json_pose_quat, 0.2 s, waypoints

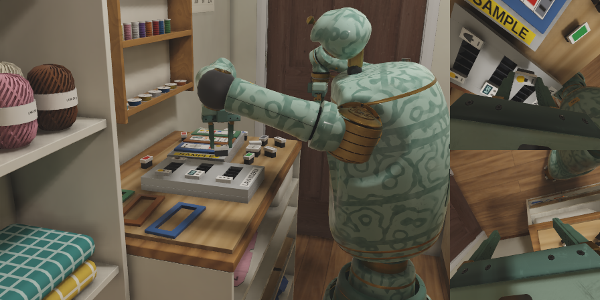R 261 -503 118, -1 0 -100, -1 100 0, 110. L 491 -20 118, -1 0 -100, -91 -42 1, 43. Base. Camera 73 1246 532, 29 -91 -31, -95 -30 0
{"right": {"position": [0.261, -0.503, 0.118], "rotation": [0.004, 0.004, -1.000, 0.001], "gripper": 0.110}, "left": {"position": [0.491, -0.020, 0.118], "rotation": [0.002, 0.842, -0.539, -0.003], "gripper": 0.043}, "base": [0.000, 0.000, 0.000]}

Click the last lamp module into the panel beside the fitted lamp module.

{"left": {"position": [0.541, 0.018, 0.116], "rotation": [0.001, 0.794, -0.607, -0.003], "gripper": 0.033}}
